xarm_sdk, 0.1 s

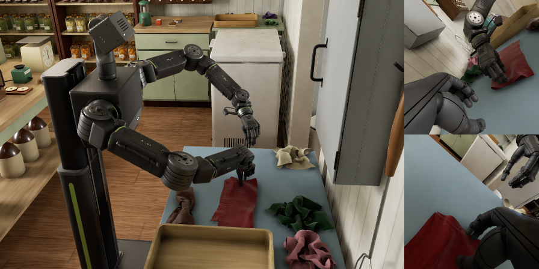R 530 29 784, 0 1 -100, 14 99 1, 33, tips 13 17 104, 20 63 105, 6 62 105, -8 34 56, -18 33 50. L 552 194 865, 12 -29 -95, -38 87 -31, 27, tips 12 -20 104, 20 -59 105, 5 -59 105, -8 -34 56, -18 -33 50. Base. Camera 561 -1253 1675, -13 87 -47, 99 13 -3
right.set_servo_cartesian([529.6, 28.5, 784.2, 179.2, 0.0, 172.1])
right.set_gripper_position(351)
right.move_thumb(12.8, 16.6, 104.1)
right.move_index(20.0, 62.7, 105.4)
right.move_middle(5.6, 62.4, 105.4)
right.move_ring(-8.3, 33.8, 55.6)
right.move_little(-18.2, 32.7, 50.1)
left.set_servo_cartesian([552.4, 193.6, 864.7, -161.9, -0.2, -156.8])
left.set_gripper_position(281)
left.move_thumb(12.4, -19.8, 104.5)
left.move_index(20.0, -59.3, 105.4)
left.move_middle(5.0, -58.9, 105.5)
left.move_ring(-8.4, -33.5, 55.6)
left.move_little(-18.1, -32.8, 50.5)
base.move(0.0, 0.0, 0.0)

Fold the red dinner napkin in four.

right.set_servo_cartesian([529.7, 30.7, 772.0, 180.0, 0.2, 172.1])
right.set_gripper_position(348)
right.move_thumb(13.1, 17.1, 104.1)
right.move_index(20.0, 62.3, 105.4)
right.move_middle(5.6, 62.4, 105.3)
right.move_ring(-8.4, 33.9, 55.1)
right.move_little(-18.0, 32.7, 50.2)
left.set_servo_cartesian([553.4, 195.5, 864.7, -162.0, -0.4, -156.2])
left.set_gripper_position(279)
left.move_thumb(12.3, -20.1, 104.5)
left.move_index(20.0, -59.2, 105.4)
left.move_middle(5.1, -59.3, 105.5)
left.move_little(-17.9, -32.9, 50.5)
